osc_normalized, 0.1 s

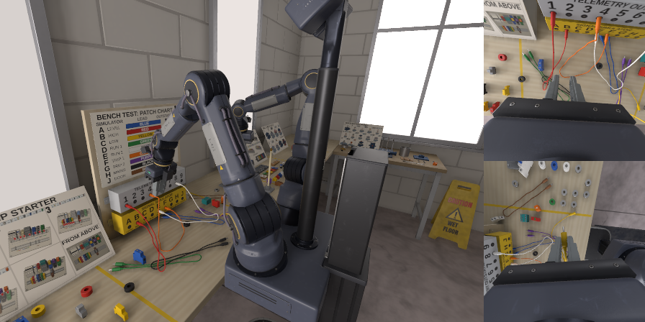R 368 -259 350, 4 -22 -98, -98 -18 0, 11. L 519 116 263, 26 0 -97, 0 -100 0, 21. Base. Camera -167 678 679, 47 -82 -32, -86 -51 4

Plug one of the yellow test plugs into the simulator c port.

[0.057, 0.014, 0.067, -0.076, -0.015, 0.079, 1.00, 0.000, 0.000, 0.000, 0.000, 0.000, 0.000, 0.62, 0.000, 0.000, 0.000]
